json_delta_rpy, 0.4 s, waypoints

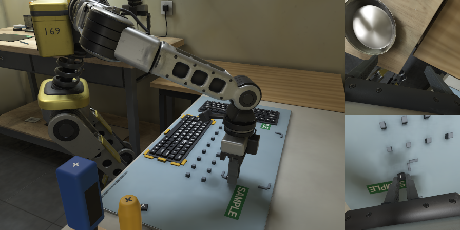R 305 -601 37, 0 0 -100, 68 73 0, 16. L 279 316 236, 0 0 -100, 87 -50 0, 110. Base. Camera -3 -1070 452, 29 86 -43, 95 -32 0

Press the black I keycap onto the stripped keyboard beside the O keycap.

{"right": {"position": {"x": -9.7, "y": 48.9, "z": 4.6}, "rotation": {"roll": -0.1, "pitch": 0.0, "yaw": 38.0}}, "left": {"position": {"x": 0.1, "y": 0.0, "z": 0.0}}, "base": {"forward": -0.1, "left": 0.0, "turn_left": 0.0}}
